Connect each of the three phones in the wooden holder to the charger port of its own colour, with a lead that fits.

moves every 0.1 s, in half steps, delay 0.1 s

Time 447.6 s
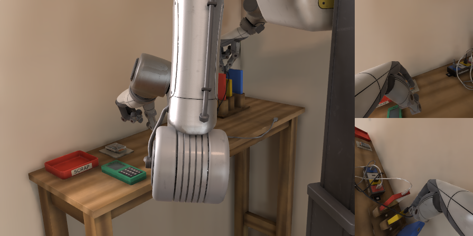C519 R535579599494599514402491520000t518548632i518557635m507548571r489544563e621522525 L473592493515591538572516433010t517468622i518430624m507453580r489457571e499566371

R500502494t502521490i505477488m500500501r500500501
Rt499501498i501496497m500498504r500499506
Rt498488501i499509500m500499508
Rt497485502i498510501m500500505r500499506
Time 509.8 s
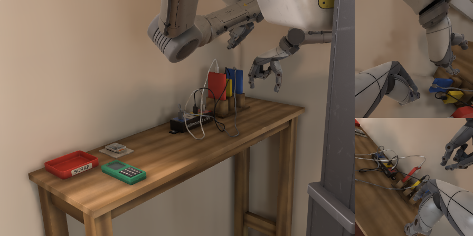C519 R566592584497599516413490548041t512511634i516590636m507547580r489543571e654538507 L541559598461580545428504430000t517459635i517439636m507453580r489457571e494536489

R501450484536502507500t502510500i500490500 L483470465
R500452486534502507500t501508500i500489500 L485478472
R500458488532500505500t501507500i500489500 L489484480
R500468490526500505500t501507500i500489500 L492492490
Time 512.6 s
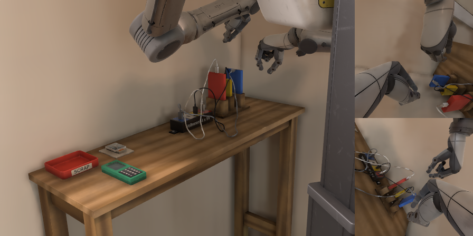C519 R567578582491586549415468542005t516535634i517565635m506548580r489543572e659549491 L537553591461580545428504430000t517459635i517439636m507453580r489457571e484535487

hold
hold
hold
hold
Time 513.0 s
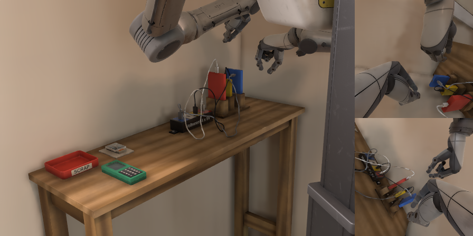C519 R567578582491586549415468542005t516535634i517565635m506548580r489543572e659549491 L537553591461580545428504430000t517459635i517439636m507453580r489457571e484535487

hold
hold
hold
hold
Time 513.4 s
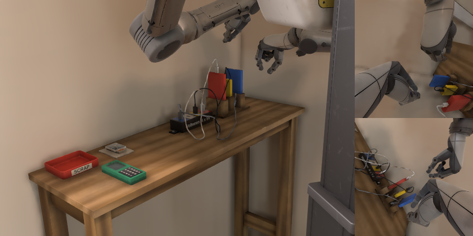C519 R567578582491586549415468542005t516535634i517565635m506548580r489543572e659549491 L537553591461580545428504430000t517459635i517439636m507453580r489457571e484535487

hold
hold
hold
hold
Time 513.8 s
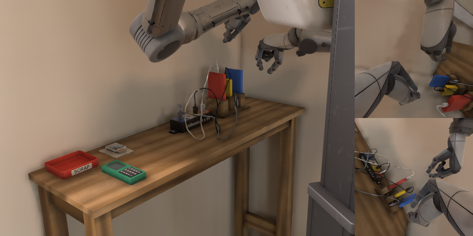C519 R567578582491586549415468542005t516535634i517565635m506548580r489543572e659549491 L537553591461580545428504430000t517459635i517439636m507453580r489457571e484535487

hold
hold
hold
R500498498 L500498494500500502500i500501500
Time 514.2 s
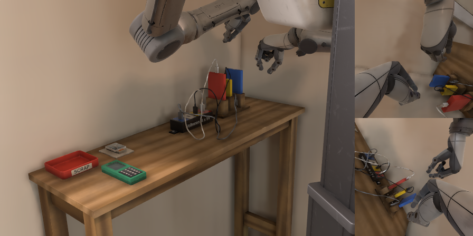C519 R567578582491586549415468542005t516535634i517565635m506548580r489543572e659549491 L537553591461580545428504430000t517459635i517439636m507453580r489457571e484535487

R504502504 L505506482500504506500t500503500i500498500
R510506510 L513516468500510512500t499507500i499494500
R515510519 L520528453501514520500
R519512523 L524534443501518526500
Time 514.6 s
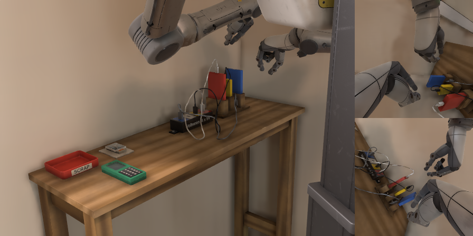C519 R568579584491587549415468542005t516535634i517565635m506548580r489543572e660549492 L539556586458578547425499434002t516463635i517436636m507453580r489457571e483536486

R523516527 L524540441499520530500
R525516529 L522542445499522532500
R523516527 L517544459499522530500
R519512521 L513548472499522530500
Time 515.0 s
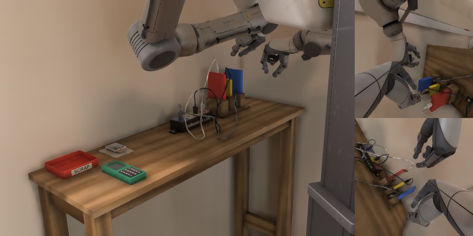C519 R574583590491587549415468542005t516535634i517565635m506548580r489543572e661546494 L544564575450567555418482446006t516466635i517434636m507453581r489457571e482540483

R513510516 L508550486499522530500
R510506510 L506550494501522530500
R506502504 L506550498501522530500
L506550496499522530500
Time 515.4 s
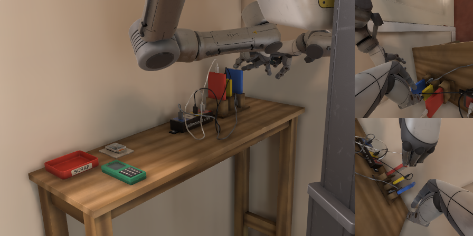C519 R576585594491587549415468542005t516535634i517565635m506548580r489543572e662544496 L546575573445554563417462460006t516466635i517434636m507453581r489457571e482540483

L504550496499522528500
L504550498499522528500
L504552502501522530500
L504554510501522530500
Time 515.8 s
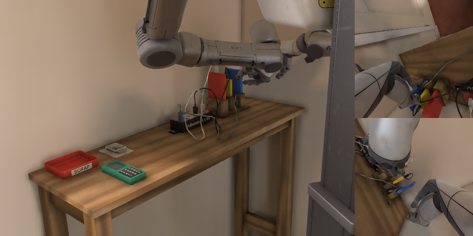C519 R577585594491586549415468542005t516535634i517565635m506548580r489543572e662544496 L547586574445542573422443474006t516466635i517434636m507453581r489457571e484539484

R498498498 L503558534499520526500
L500556554499516520500
L500544552500512514500
L501528538500508508500
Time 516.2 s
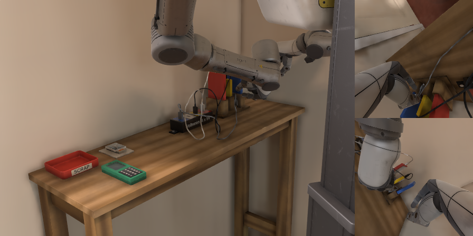C519 R577585594491586549415468542005t516535634i517565635m506548580r489543572e662544496 L548598583448531580431429483006t516466635i517434636m507453581r489457572e493538487

L499512518
hold
hold
hold
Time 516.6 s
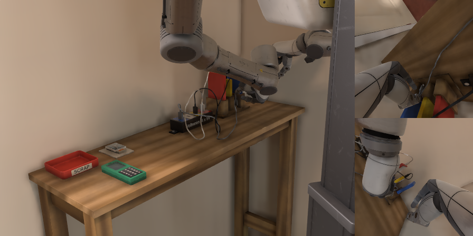C519 R576585594491586549415468542005t516535634i517565635m506548580r489543572e662544496 L548601587449530581433428485006t516466635i517434636m507453581r489457571e498537489

L490506502
L482514505
L480516505
L484514503
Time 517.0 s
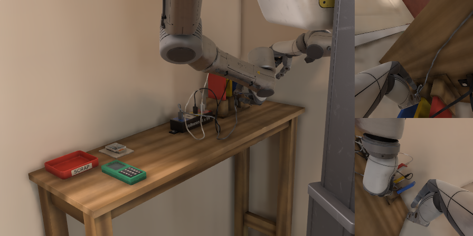C519 R577585594491587549415468542005t516535634i517565635m506548580r489543572e662544496 L546603588450530581433428485006t516466635i517434636m507453581r489457571e498537488

L490506502
hold
L498498498
Lt500497500i500504500e502494504
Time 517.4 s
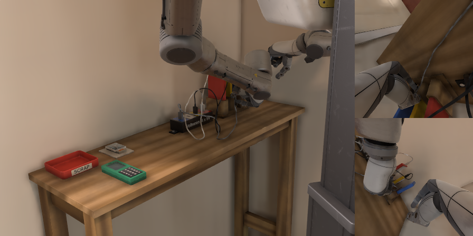C519 R576585594491586549415468542005t516535634i517565635m506548580r489543572e662544496 L544605588450530581432428485006t516466635i517434636m507453581r489457571e498538488

Lt501494500i501507500
Li501507500
Lt501495500i501508499
Lt501495500
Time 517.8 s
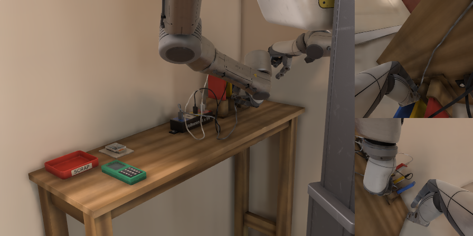C519 R576585594491586549415468542005t516535634i517565635m506548580r489543572e662544496 L544605588450530581432428485000t517460635i517440636m507453580r489457571e497537489

Lt501495500i501506499
Lt501495500i501506499
Lt501494499
Lt501492499i501506498
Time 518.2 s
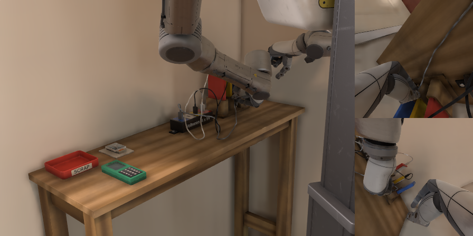C519 R577585594491586549415468542005t516535634i517565635m506548580r489543572e662544496 L544605588450530581432428485000t517458635i518443636m507453580r489457571e497537489

Lt501493498m500500499
Lt502488496i502510496m500500497r500499498
Lt502483494i503516494m500500496r500500497
Lt502483495r500500497
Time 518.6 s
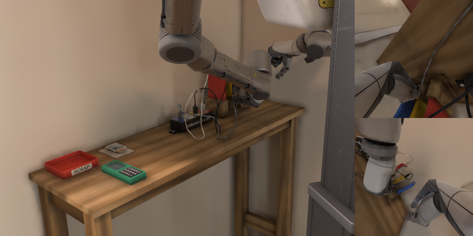C519 R577585594491586549415468542005t516535634i517565635m506548580r489543572e662544496 L544605588450530581432428485000t517457635i519446635m507453579r489456570e497537489

Lt502483495m500500497r500500497
Lt502483495m500500497r500500497
Lt502483495m500500497r500500497
Lt502483494m500500497r500500497
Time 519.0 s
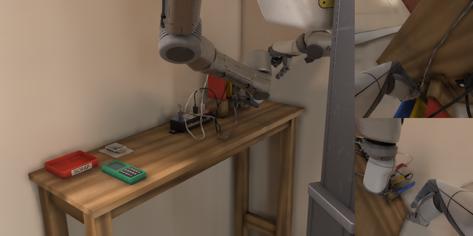C519 R577585594491586549415468542005t516535634i517565635m506548580r489543572e662544496 L544605588450530581432428485000t517457636i521446635m507453575r489457567e497537489

Lt502483494m500500497r500499497
Lt502483495
L498496496500502500500t501490497i499507497m500500501r500500501
Lt500501498i498497499m500500506r500501506
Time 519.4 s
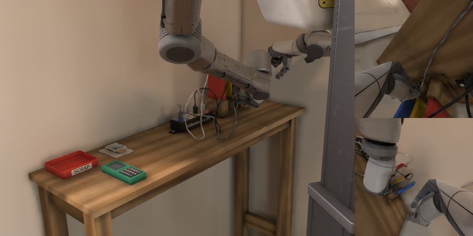C519 R577585594491586549415468542005t516535634i517565635m506548580r489543572e662544496 L544605588450530581432428485000t517456636i521446635m507453571r489456563e497537489

L498496498t499506498i497490500m500501508
Lt499507498i497489500m500500507r500500506
Lt499506499i497490500
Lt500503500i499496500
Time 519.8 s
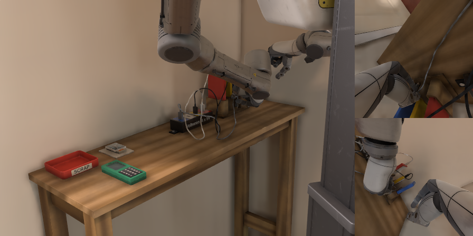C519 R576585594491586549415468542005t516535634i517565635m506548580r489543572e662544496 L544605588450530581432428486001t516462634i517437635m507454580r489457570e497537489

Li500500501
Li500501500
Lt500499500i500501500
hold
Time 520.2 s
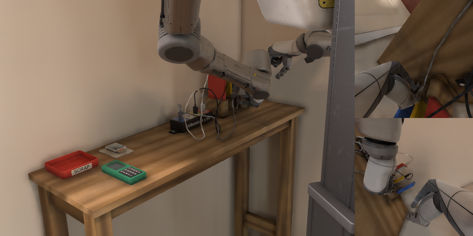C519 R576585594491586549415468542005t516535634i517565635m506548580r489543572e662544496 L544605588450530581432428486003t516464634i517436636m507453580r489456571e497537489

hold
L492502498
L488506498
L488506498
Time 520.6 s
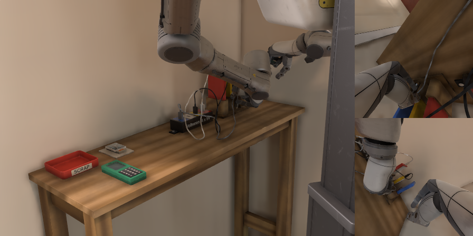C519 R577585594491586549415468542005t516535634i517565635m506548580r489543572e662544496 L543605588450530581432428486002t516463634i517436635m507453580r489456571e497537488

L490504498
hold
hold
Lt500500501
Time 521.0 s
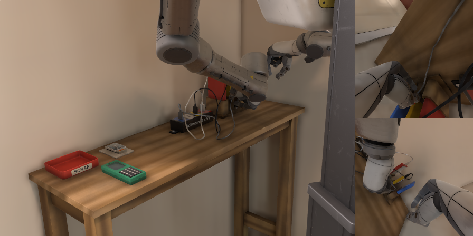C519 R576585594491586549415468542005t516535634i517565635m506548580r489543572e662544496 L542607588450530581432428486002t516463634i517436635m507453580r489456571e496538488

hold
L498498498500498498500
L498498498t500501500
L498498498500500500500
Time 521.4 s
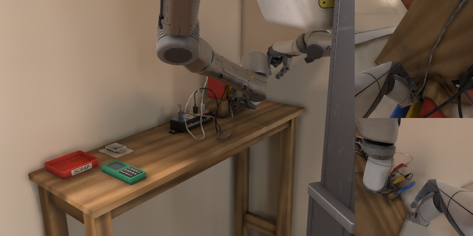C519 R577585594491586549415468542005t516535634i517565635m506548580r489543572e662544496 L542607588450531581432428485002t516462635i517436635m507453580r489456571e496538488

hold
hold
L498496496
L496496492t500499500
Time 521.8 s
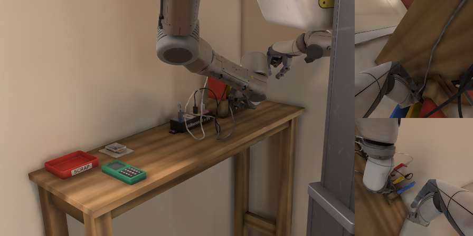C519 R577585594491586549415468542005t516535634i517565635m506548580r489543572e662544496 L542607588450531581432428485002t516463634i517436635m507453580r489456571e496538488

L494496492500500502500t501496500i501504500
L496498496t500497499i500503499
Lt500499500i500501500
Lt500498500i500502500
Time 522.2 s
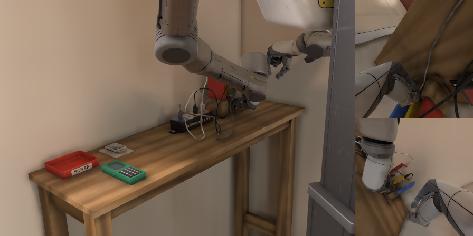C519 R576585594491586549415468542005t516535634i517565635m506548580r489543572e662544496 L541606588450530581433427485000t517460634i517439635m507453580r489456571e495538488

Lt500498500i500502500m500500499
Lt500501500i500499500m499500500
Lt500501500i500499500
Lt500496499i500504499m500500499r500500499
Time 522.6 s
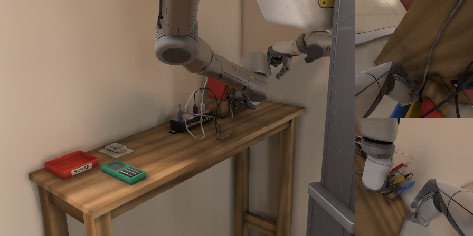C519 R577585594491586549415468542005t516535634i517565635m506548580r489543572e662544496 L541606588450530581433427485000t517460634i517439635m507453580r489456571e495538488

Lt501491497i502509497m500500496r500500497
Lt501489496i502511496
Lt500502501i500498501m500500501r500500501
Lt499500500i499500500
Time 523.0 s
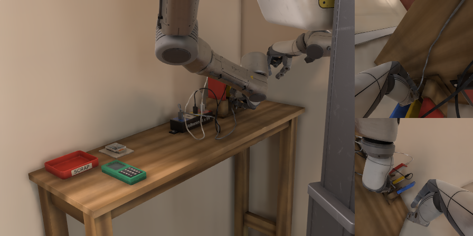C519 R577585594491586549415468542005t516535634i517565635m506548580r489543572e662544496 L541606588450530581433427485000t517457633i518443634m506453577r489456569e495538488

Lt500495499i500504499m501500500r500500499
Lt501490497i502509497m500500496r500500497
L506488492500502498500t501491497
L519476483t500491497m500500497r500500497
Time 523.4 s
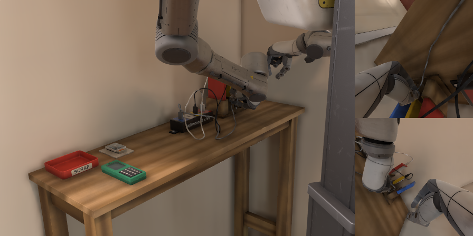C519 R577585594491586549415468542005t516535634i517565635m506548580r489543572e662544496 L542606587450530581433427486000t517456634i518442635m507453576r489456568e495538488

L525466479t501491497i501508497m500500497r500500497
L525462477t500492497m500500497r500500497
L523458479t500492497m500500497r500499497
L521456479t501492497i501507497m500500497r500499497
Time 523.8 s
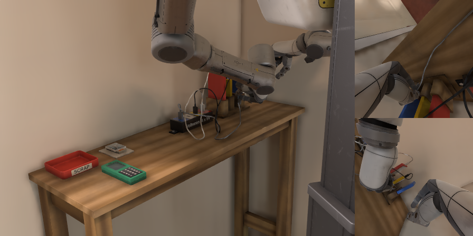C519 R577585594491586549415468542005t516535634i517565635m506548580r489543572e662544496 L547599583451531581432428486000t517456633i518443635m507453573r489456565e493537488

L517458481t501492497m500500497r500499497
L515464482t501492497i501508497m500500497
L508476488t501492497m500499498r500499498
L502488494t501491497m500499498
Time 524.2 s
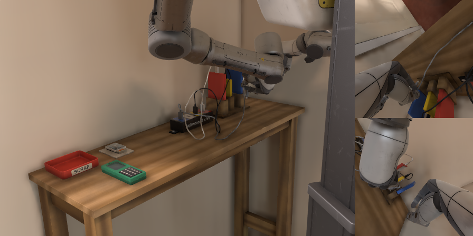C519 R576585594491586549415468542005t516535634i517565635m506548580r489543572e662544496 L551591580451531582432428486000t518456633i518443634m507453569r489455561e491535489

Lt500491497m500499499r500498499
Lt500491497
Lt500491497
Lt500491497
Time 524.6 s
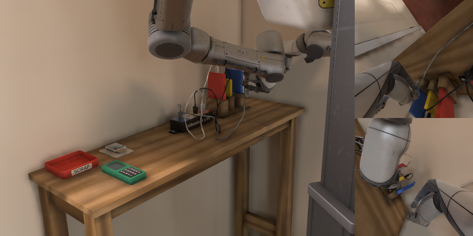C519 R576585594491586549415468542005t516535634i517565635m506548580r489543572e662544496 L551591580451531581432428486000t518456633i518443634m507452568r489453560e491535490

Lt500491497
Lt500491497
Lt500491497
Lt500491497
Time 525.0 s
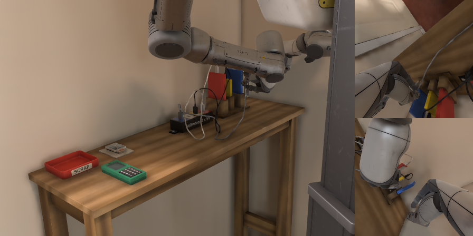C519 R576585594491586549415468542005t516535634i517565635m506548580r489543572e662544496 L551591580451531581432428486000t518456633i518443634m507452568r489453560e491535490

Lt500491497
Lt500491497
R492490496500498500500 L498496496500500496500t500491497
R482482495498498500500 L496494494498502492500t500491497
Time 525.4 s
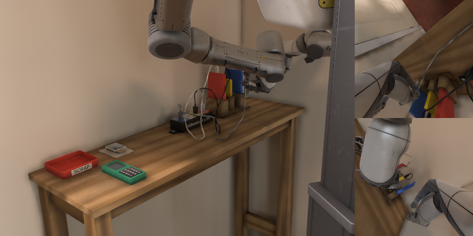C519 R576585594491587549415468542005t516535634i517565635m506548580r489543572e662544496 L551591580451531581432428486000t518456633i518443634m507452568r489453560e491535490

R470472495496498500500 L492488492498506486500t500492497
R460464495494498500500 L490484492499508480500t500492497
R452456492492498498500 L490484490497508478500t500492497
R446450490490498498500 L490484490497510478500t500491497
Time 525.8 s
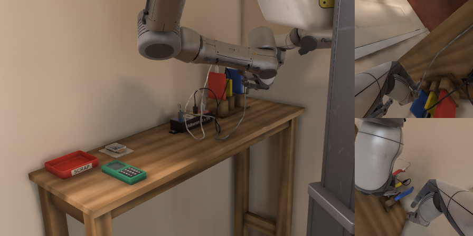C519 R570579593490588546414469541005t516535634i517565635m506548580r489543572e660542499 L550589578458538583423437490000t518456633i518443634m507452568r489453560e485535488

R446454488486496498500 L490482490497510476500t500491497
R446458486482494497500 L490484490497510476500t500491497
R454472487478492497500 L490484490497510476500t500491497
R466488485476492497500 L490484490497510476500t500491497
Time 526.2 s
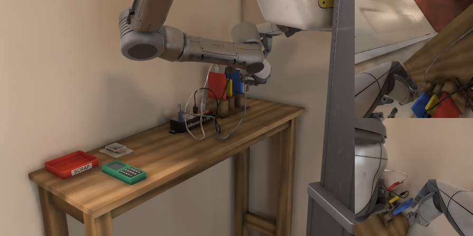C519 R558570591491593535412476541005t516535634i517565635m506548580r489543572e655536508 L549586576472546584413451498000t518456633i518443634m507452568r489453560e475534485

R476496485476492497500 L490484490495510478500t500492497
R480500485476492497500 L490484492495510478500t500492497
R480500485474494497500 L490484492497508476500t500492497
R480502485474494497500 L490486490497508476500t500492497
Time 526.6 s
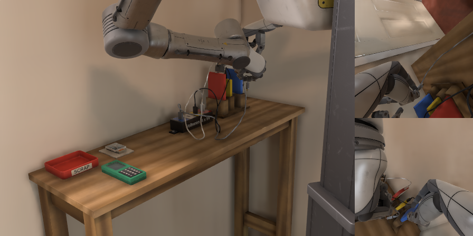C519 R553570587492598517410485540005t516535634i517565635m506548580r489543572e651528516 L548583575487553584406467506000t518456633i518443634m507452568r489453560e466532482

R482502485478494499500 L490486490497510478500t500491497
R484502487482494499500e477476521 L492486492497510478500t500491497
R488500490486496498500 L494488492497508482500t500491497
R492498492490496498500 L496492494498504488500t500491497
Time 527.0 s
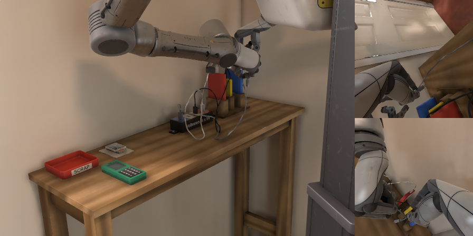C519 R549571584492600502408492538005t516535634i517565635m506548580r489543572e647523521 L547580573501556583402484513000t518456633i518443634m507452568r489453560e459530479

R496498494494498500500 L496494496500502494500t500491497
Lt500491497
R500498498 Lt500492497
Lt500492497
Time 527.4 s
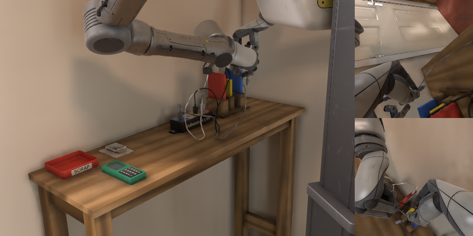C519 R549571583493600498407494537005t516535634i517565635m506548580r489543572e645521522 L546580573505556583402488514000t518456633i518443634m507452568r489453560e457529478

Lt500492497
Lt500492497
Lt500491497
R502498498500502500500 Lt500491497
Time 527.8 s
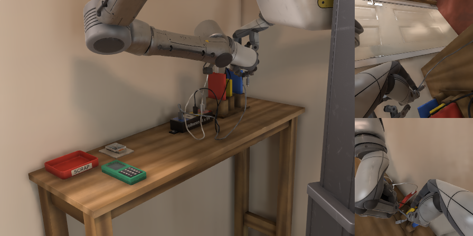C519 R548571583493600498407494537005t516535634i517565635m506548580r489543572e645521522 L546580573505556583402487514000t518456633i518443634m507452568r489453560e457529478

R504500498498508496500 Lt500491497
R506502500494516494500 Lt500491497
R508502502492524492500 Lt500491497
R510504504490530490500 Lt500491497
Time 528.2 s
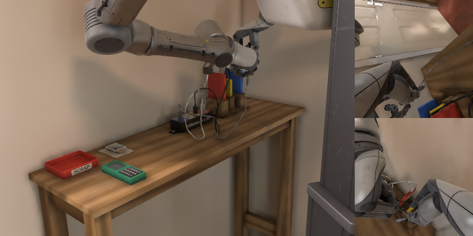C519 R550572584496600495411498545005t516535634i517565635m506548580r489543572e644522522 L546580573505556583402487514000t518456633i518443634m507452568r489453560e457529478

R510506504490532488500 Lt500492497
R512506504490532488500 Lt500492497
R512504504490532488500 Lt500492497
R512504504490534486500 Lt500491497
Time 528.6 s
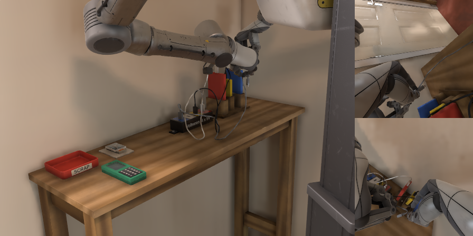C519 R553574585502599487424510565005t516535634i517565635m506548580r489543572e642522522 L546580573505556583402487514000t518456633i518443634m507452568r489453560e457529478

R512506504490534486500 Lt500491497
R512506504488532488500 Lt500491497
R514506504488532488500 Lt500491497
R512506502490534488500 Lt500491497
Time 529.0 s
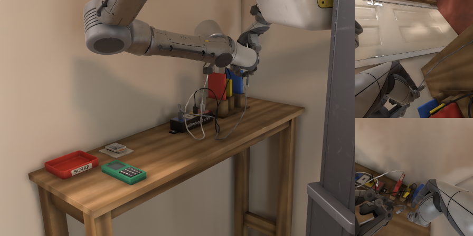C519 R555575586507597477444523580005t516535634i517565635m506548580r489543572e637522523 L546580573505556583402487514000t518456633i518443634m507452568r489453560e457529478

R506510498490534488500 Lt500492497
R500514496490532486500 Lt500492497
R496518492490530488500 Lt500492497
R496518490492526490500 Lt500492497
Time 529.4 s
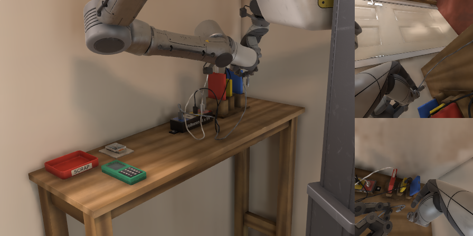C519 R557578586510594468469534589005t516535634i517565635m506548580r489543572e631523524 L546580573505556583402487514000t518456633i518443634m507452568r489453560e457529478

R496514492494520492500 Lt500491497
R498508494496514494500 Lt500491497
Lt500491497
R500500496500502498500 Lt500491497
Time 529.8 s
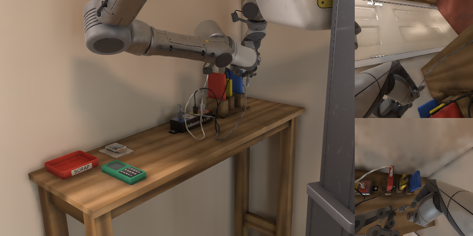C519 R556581584510592462483539591005t516535634i517565635m506548580r489543572e626523524 L546580573505556583402487514000t518456633i518443634m507452568r489453560e457529478

R500498498 Lt500491497
Lt500491497
R498498496 Lt500492497
R492502494502500502500 Lt500492497
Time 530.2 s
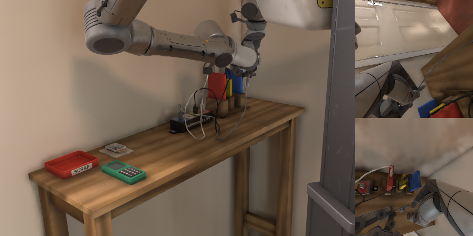C519 R556581584510592462484539591005t516535634i517565635m506548580r489543572e625523524 L546580573505556583402487514000t518456633i518443634m507452568r489453560e457529478

R486506492504500504500 Lt500492497
R484506489506500504500 Lt500492497
R486506490 Lt500491497
R492502494502498502500 Lt500491497
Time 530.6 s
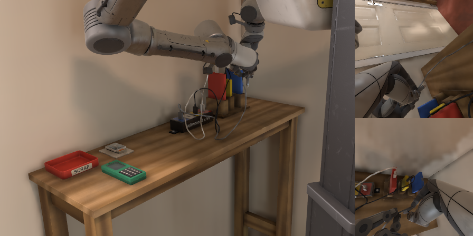C519 R553583583508593465483536592005t516535634i517565635m506548580r489543572e625525523 L546580573505556583402487514000t518456633i518443634m507452568r489453560e457529478

Lt500491497
R502498498 Lt500491497
Lt500491497
Lt500491497
Lt500492497
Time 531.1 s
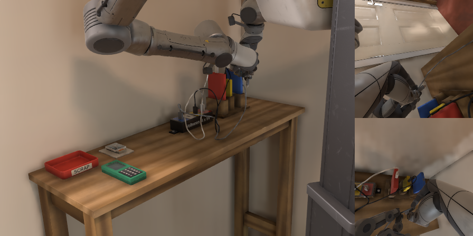C519 R552583583508593465482535592005t516535634i517565635m506548580r489543572e625526522 L546580573505556583402487514000t518456633i518443634m507452568r489453560e457529478

R502498498 Lt500492497
Lt500492497
Lt500491497
Lt500491497
Lt500491497
Lt500491497
R500498498500506496500 Lt500491497
